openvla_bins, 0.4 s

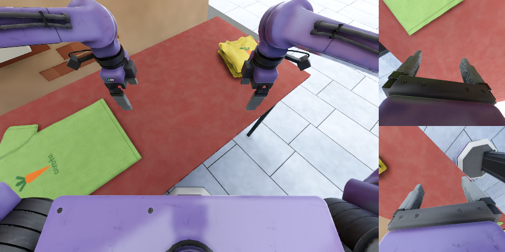R 189 -105 494, 0 47 88, 0 88 -47, 94. L -191 -105 493, 0 47 88, 0 -88 47, 94. Base. Head 0 62. Camera 588, 0 -47 -88

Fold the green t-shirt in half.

128 128 128 128 128 128 255 128 128 128 128 128 128 255 128 128 178 128 128
